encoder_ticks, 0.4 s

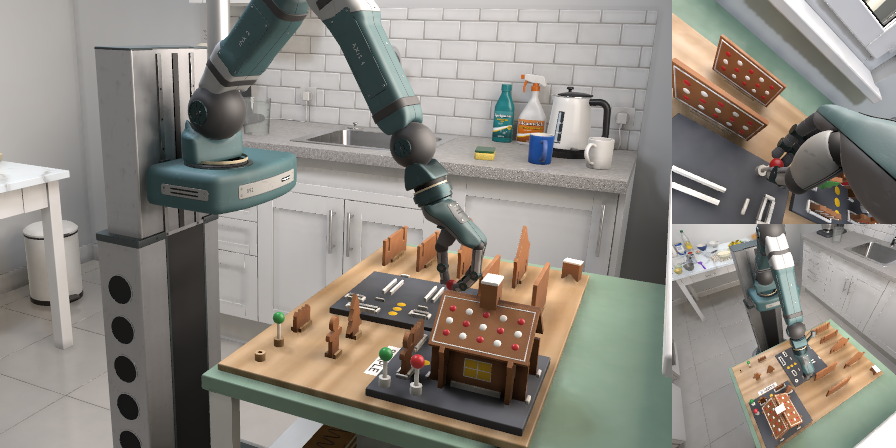R joints 8 34 114 3 0, 583 -58 88, -14 2 -99, 98 -14 -14, 11, tips 15 32 124, 21 58 125, 4 58 126. Torso joints 685. Base. Camera 886 -1111 489, -43 86 -28, 89 45 2
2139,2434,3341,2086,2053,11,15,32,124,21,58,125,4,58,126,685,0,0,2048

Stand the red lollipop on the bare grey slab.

2139,2443,3339,2082,2056,0,15,37,123,21,54,124,4,56,125,685,0,0,2048
